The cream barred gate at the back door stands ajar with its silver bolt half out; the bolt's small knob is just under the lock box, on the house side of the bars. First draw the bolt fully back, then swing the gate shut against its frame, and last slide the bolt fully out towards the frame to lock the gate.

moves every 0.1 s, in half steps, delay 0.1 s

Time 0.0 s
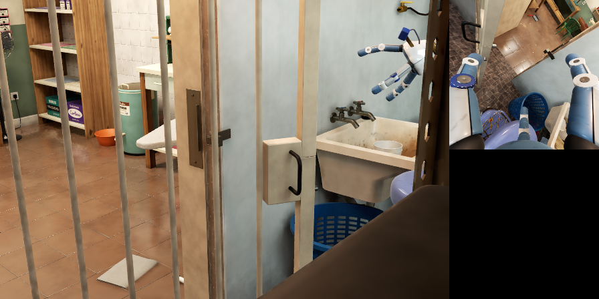C518 R596566595420554526524488596142t500418647i571541647m429541647e674533655

hold
Rt500498499i502501499m498501499
Rt500490495i509505495m491505495
Rt500481488i518510489m482510489
Rt500477483i521512484m479512484
Rt500481485i517510486m483510486
Rt500490491
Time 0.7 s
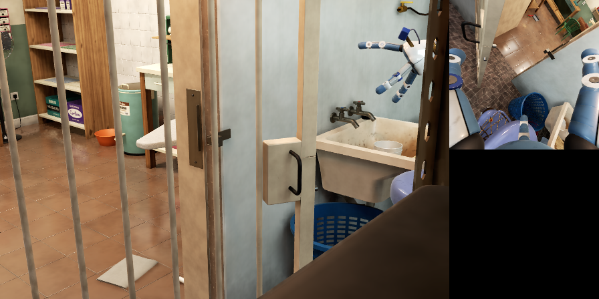C518 R596566595420554526524488596142t500397633i589551635m411551635e674533655

hold
Rt500500499
hold
R500504500
R500514500e500514500
R500528500e500530500
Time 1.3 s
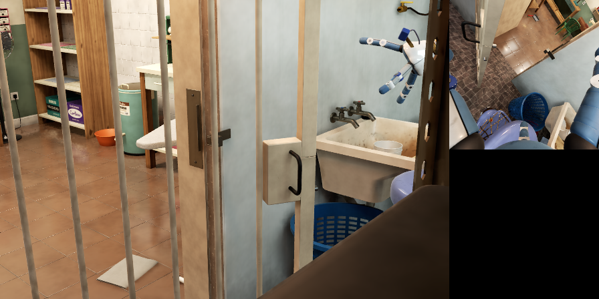C518 R596567595420554526524488596142t500391627i595555629m405555629e674533655

R500542500e500542500
R500552500e500544500
R500552500e500544500
R500546500e500544500
R501544502e500544500
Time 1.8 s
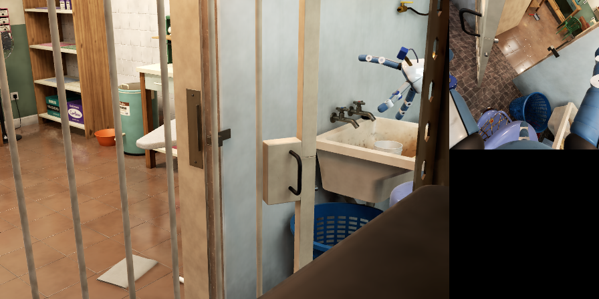C518 R595580595420554526524488596142t500391627i595555629m405555629e674545655

R501542502e500544500
R500542500e500544500
R500542500e500544500
R500542500e500544500
R500542500e500544500
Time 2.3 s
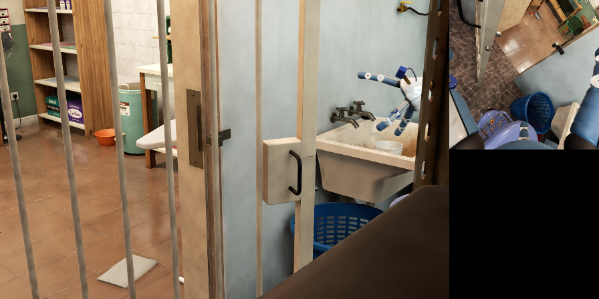C518 R596590595420554526524488596142t500391627i595555629m405555629e674554655

R500542500e500544500
R500536500e500544500
R501524502e500536500
hold
R500502500
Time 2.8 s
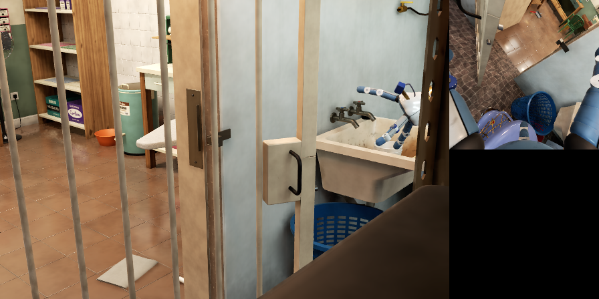C518 R596599595420554526524488596142t500391627i595555629m405555629e674565655

hold
hold
hold
R492516502502494504500
R481536503504488507500
R469558504508482512500
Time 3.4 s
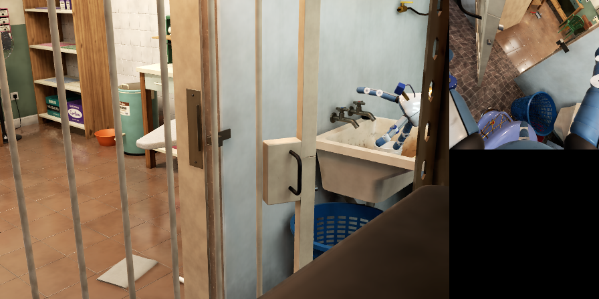C518 R594601595419553525521488597142t500391627i595555629m405555629e674565656

R462572504510476515500
R455582504511470517500
R452586506509468518500
R453586504509466513500
R456582502510464511500
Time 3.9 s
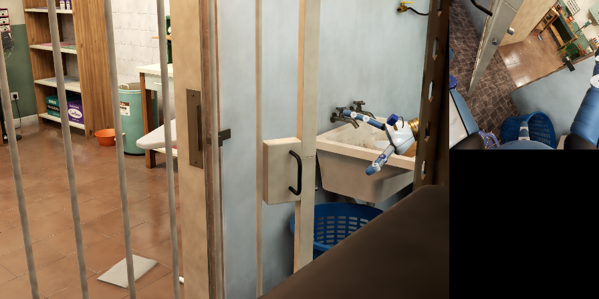C518 R584618596409540511504481598142t500391627i595555629m404555629e674565658

R463576503510462506500
R468572503510460502500
R471564501508460498500
R475558499507462496500
R477554498508462494500
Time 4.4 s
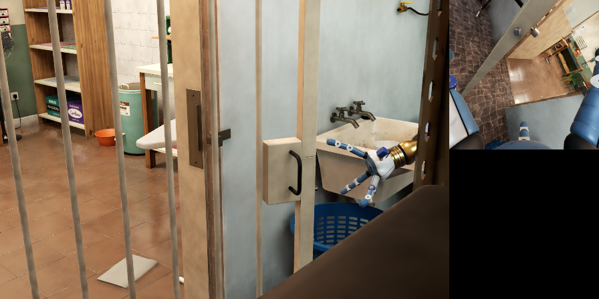C518 R574638595408536481470472591142t500391627i595555629m404555629e672565654

R477550498510460493500
R476546501509462491500
R476546501509462491500
R467544496509464491500
R454542494507466492500e454516431
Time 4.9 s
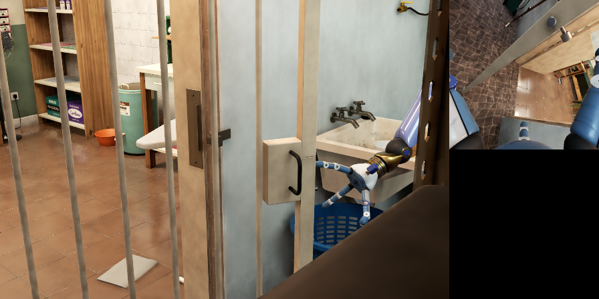C518 R569650594420543459443468576142t500391627i595555629m404555629e668566649

R440532483505476493500
R433518473503486496500
R438508475
R454502480
R475498490500500500500
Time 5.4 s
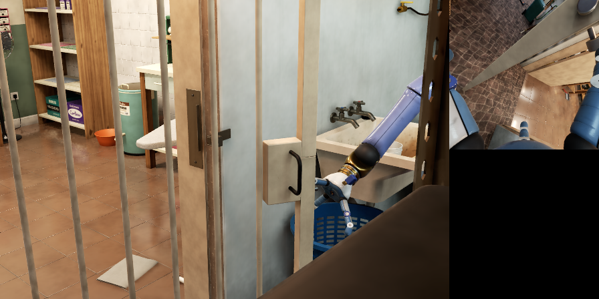C518 R554658589430549447430467563142t500391627i595555629m404555629e656571633

hold
hold
hold
hold
hold
R489502496
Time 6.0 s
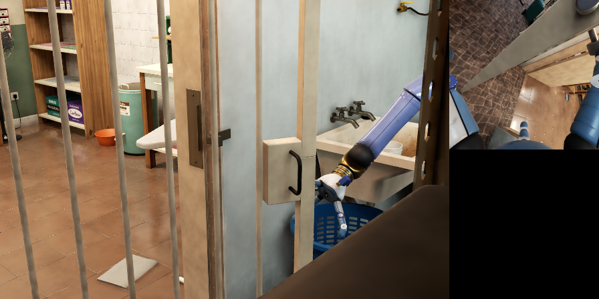C518 R551658588430549447430467563142t500391627i595555629m404555629e654572631

R478504496
R472504494
R472502494
R472500494
R475500495
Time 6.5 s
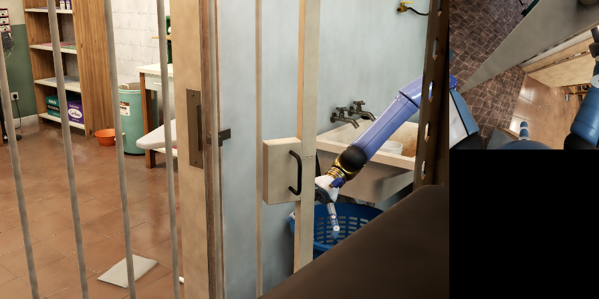C518 R545658587430549447430467563142t500391627i596555628m404555629e650574629

R475500495e486510485
R477500494
hold
R493500499
Ri499502500
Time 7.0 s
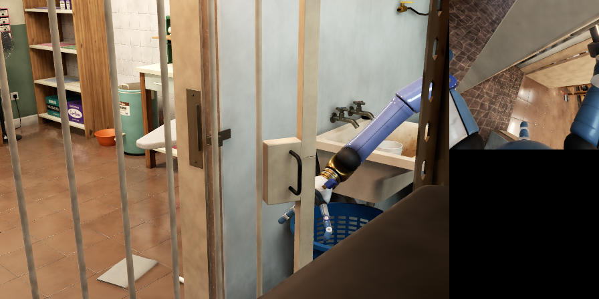C518 R541658586429547447430467563142t500391627i597554628m404555629e647576625

Ri498502500
R499502498
R516502505503498496500i498503500
R538506514505496497500
R567506527508494498500i501502499
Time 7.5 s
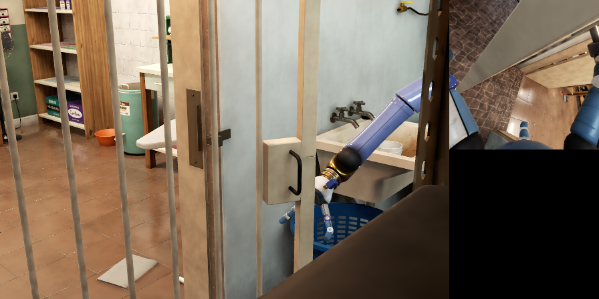C518 R543659587430548447430466562142t500391627i594555629m404555629e647576626

R586506533511490499500i502500499
R595508529513488500500i501499500
R595512515514486502500
R574514479517482503500
R548516445519478502500
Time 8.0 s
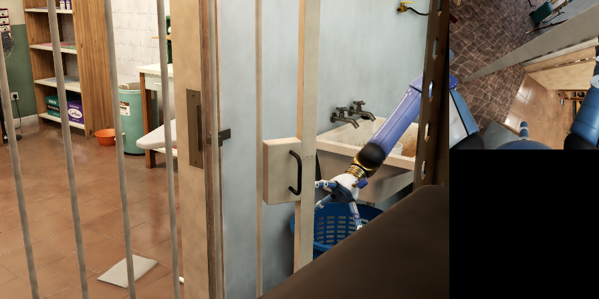C518 R565661592434552446425459552142t500391627i596556628m404555629e659569638

R523516421521478503500e504506467
R505512421520480504500e496512455
R470508439513486503500e477518453
R440504465504492500500e460522460
R442502500
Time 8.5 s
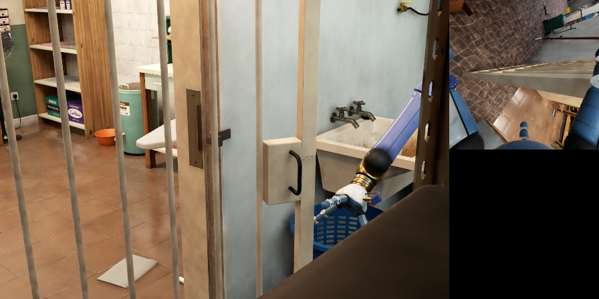C518 R565664575441559444420450532142t500391627i596556629m404555629e659571631

R462500528
R479498547494506501500
R483502555489514501500
R479504573487520500500
R472506588482522500500i498503500
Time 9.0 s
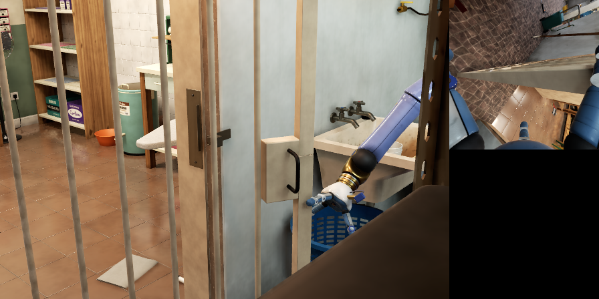C518 R556665585438556445422451539142t500391627i598552628m404555629e652573630

R468506592479524499500e479506504
R464506589479524499500i497503500e473510500
R463504583482522500500i498503500e469512500
R461504582482520500500e462514501
R457504580483520502500i502500499
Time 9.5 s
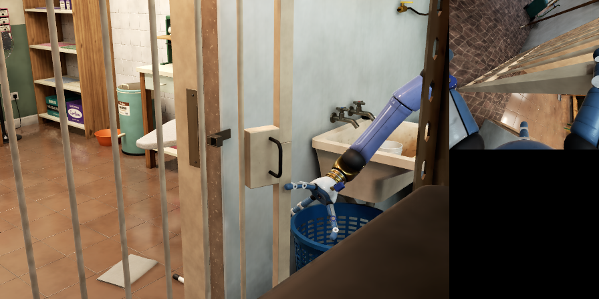C518 R548666606429548449430458559142t500391627i593556630m404555629e647574630

R454504579483520502500
R449502577483520502500
R446502576483520502500e451526504
R442502576481520503500e448530504
R440502572481520503500e448532508
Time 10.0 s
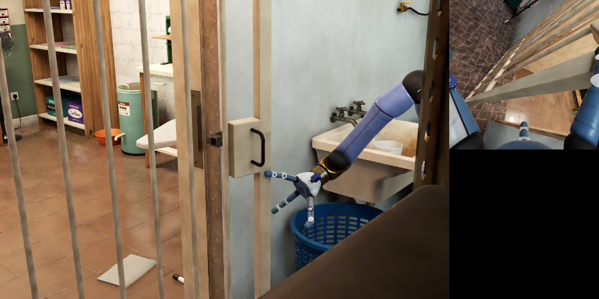C518 R535666626420540456442468575142t500391627i596554629m404555629e636580632

R437500572481518503500i499503500e448532513
R436498568481518503500i499503499e450532516
R435498566484518504500e453534517
R435498562484516504500e455534518
R437498556484514504500i500501499e458534519
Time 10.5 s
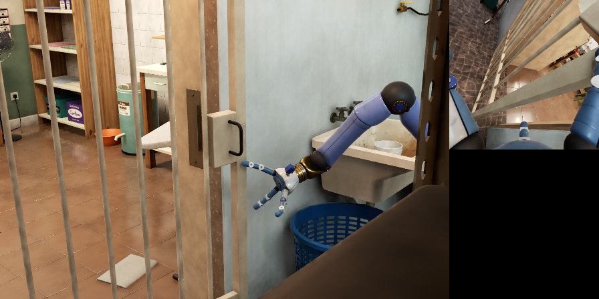C518 R518666644413532463456479587142t500391627i595556629m404555629e622588635

R440498550486514503500i501500500
R446498545488514504500i502500499
R450498538490512503500
R454498532490508503500i500499500
R459496530490508503500e477526512
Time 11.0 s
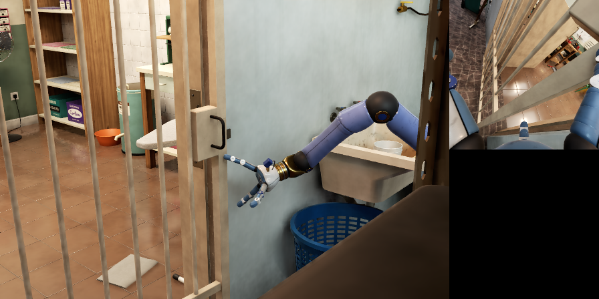C518 R503666656409526469466489593142t500391627i596556628m404555629e613596641

R465498524493508504500
R470496520495506503500
R477496516496504502500
R482498513
R484498513498502501500
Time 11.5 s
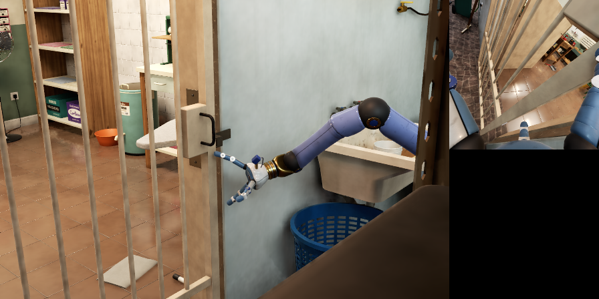C518 R494665662407523472470494595142t500391627i595555629m404555629e608601644

R486498512
R490496507498502501500
hold
hold
R496500502i500505498
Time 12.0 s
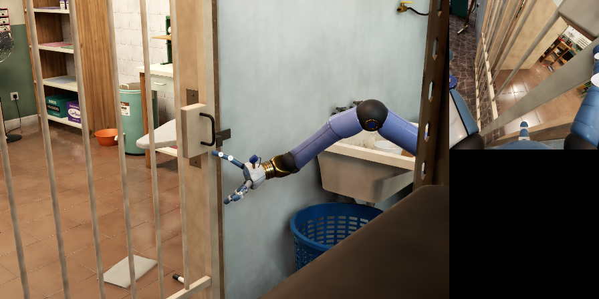C518 R492664664406521474472493596142t500391627i596551630m404555629e607603645

R500502500i500506498
R510504488495496498500i500506497
R518510473492492502500i500507497e501500493
R512512452488492508500e496510487
R495516436487494511500i501500499e488524481
R459514431487500515500i501498500e479542475
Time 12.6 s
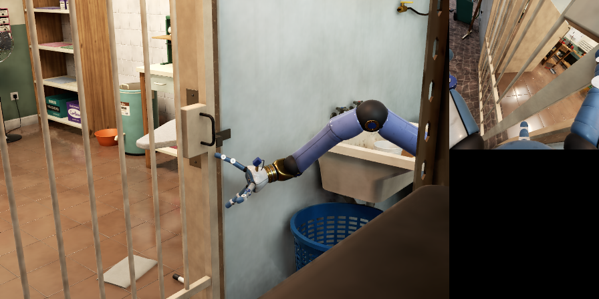C518 R495666658406517470469497595142t500391627i595557628m404555629e606604644

R428512436490506516500e470562472
R408512463496516518500
R402510496503522519500
R403506522507524519500
R410502534511524517500
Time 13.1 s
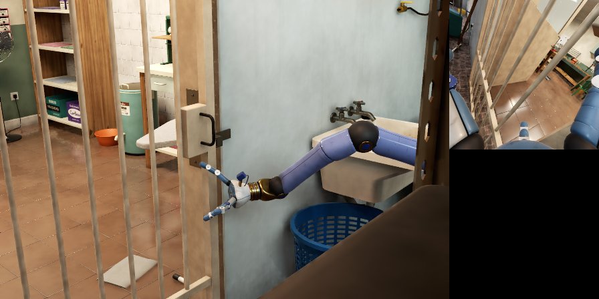C518 R473669647402500478478497598142t500391627i595555629m404555629e597625640

R419498538515520513500
R428492538516516510500
R441480534515512508500
R454472528513510507500
R470466520
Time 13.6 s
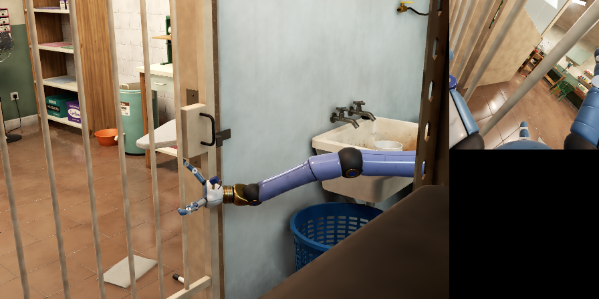C518 R454666657401493492493483598142t500391627i595555629m404555629e592646650

R480468514504504503500
R490476507
hold
hold
hold
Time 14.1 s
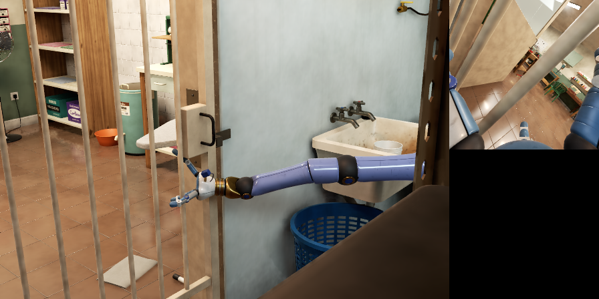C518 R451661659401491494496481598142t500391627i595555629m404555629e592649653

hold
R500494504496502504500
R499488507493502508500
R503486505487500511500
R506488504484500513500
R507488501479500513500
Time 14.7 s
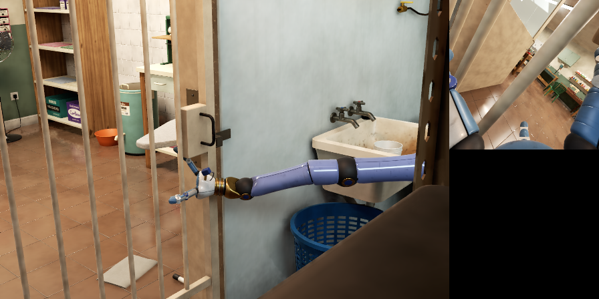C518 R451659660401485495497487599142t500391627i593553631m404555629e592651654

R506488504479498513500
R509486504480498514500i504504496
R509486504479498515500i505505495
R508484503478498513500i505506494
R509484504479500513500i506506493
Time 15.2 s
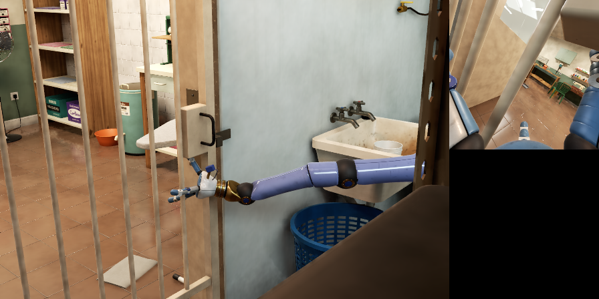C518 R452656660403474497496504600142t500391627i593553632m404555629e592654655

R509486504483500511500i505505493
R506488504487500509500i506505492
Ri508506490
Ri510508489
Ri511509487
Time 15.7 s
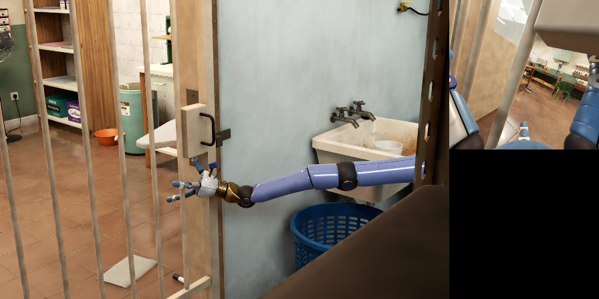C518 R453653660405468500495515599142t500391627i590552633m404555629e592655655

Ri512509486
R503498505i512510485
R502508504501502497500i513510484
R501520502504502494500i513510483
R514536497509500491500i512509483e499464471
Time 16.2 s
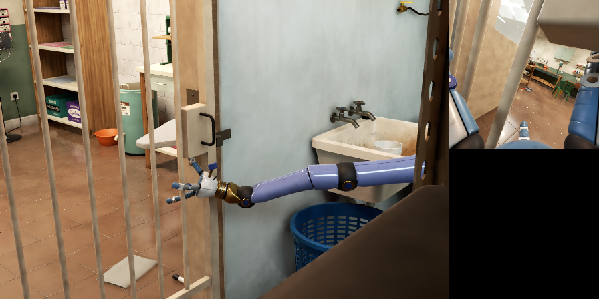C518 R453655660404471500496513599142t500391627i595555630m404555629e592655654

R530548492512498487500i510508484
R551542481514494484500i506504489
R564540472513488482500i498497502
R579528465513482480500i495495507
R586516457509478478500i495495507e527402460
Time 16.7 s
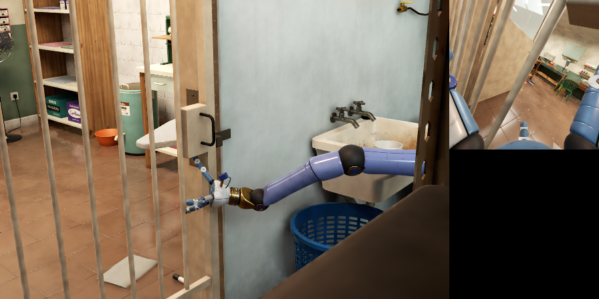C518 R464666656402483491490503599142t500391627i600559624m404555629e593638644

R590508457509476478500e534406465
R591504459511476477500e536414473
R595500462513476476500e541414479
R597492467514478475500i502501497e546414484
R593490471513480478500i502501497e548420489
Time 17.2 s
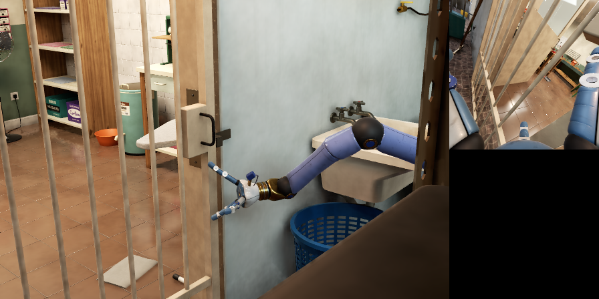C518 R489668645404504471471498596142t500391627i594554631m404555629e602614636

R581490475513482480500e547432495
R562492480510486484500e537448497
R543494487507490487500e527464500
R523498493
hold
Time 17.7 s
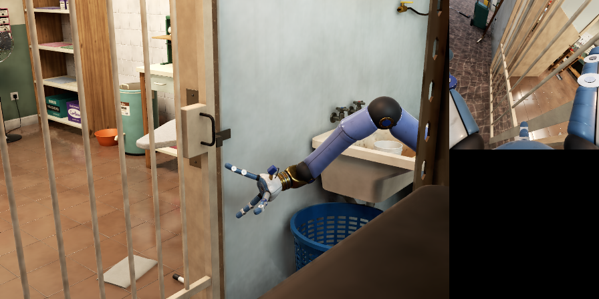C518 R506666639410520462460495591142t500391627i592553633m404555629e613599634

hold
R500498500500498500500
hold
hold
hold
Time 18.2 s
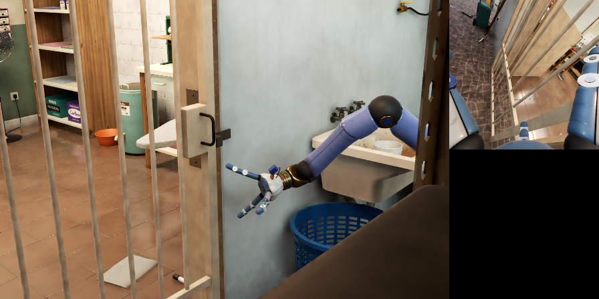C518 R506666639410520461459495591142t500391627i592553633m404555629e613598634

hold
hold
hold
hold
hold
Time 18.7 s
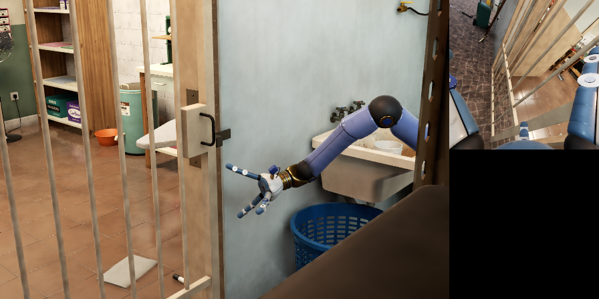C518 R506666639410520461459495591142t500391627i592553633m404555629e613598634

hold
hold
hold
hold
hold
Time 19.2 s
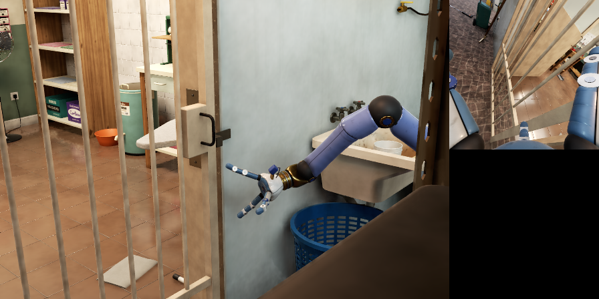C518 R506666639410520461459495591142t500391627i592553633m404555629e613598634

done
